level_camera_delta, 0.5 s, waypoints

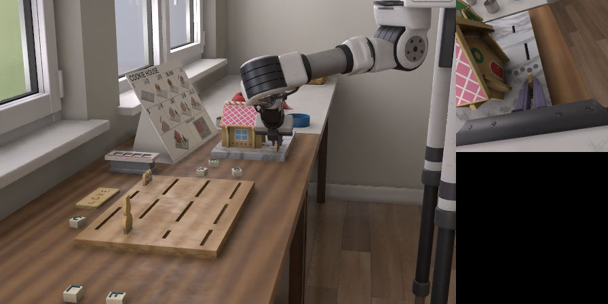R 151 464 1845, 16 71 69, 98 -1 -22, 7. Base. Camera 511, 0 26 97, 100 0 0

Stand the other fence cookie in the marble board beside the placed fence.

R500500500500500500503 B500500500
